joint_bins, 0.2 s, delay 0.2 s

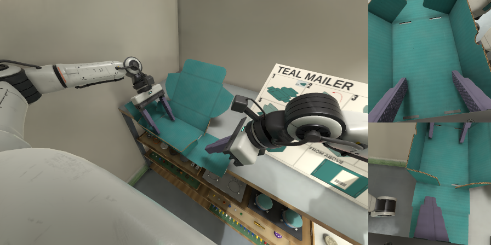R joints 88 28 -86 117 -94 62 8, 374 67 873, 7 53 -85, 99 -13 0, 0. L joints 90 70 -97 93 -60 77 -80, 436 298 819, -7 -50 -86, -99 14 0, 90. Torso joints 254. Base. Head 28 46. Camera 139 38 1224, 61 33 -72, 48 -88 0

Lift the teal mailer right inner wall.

119 149 130 148 122 127 198 38 128 128 128 128 128 128 128 180 128 128 128 128 128 128
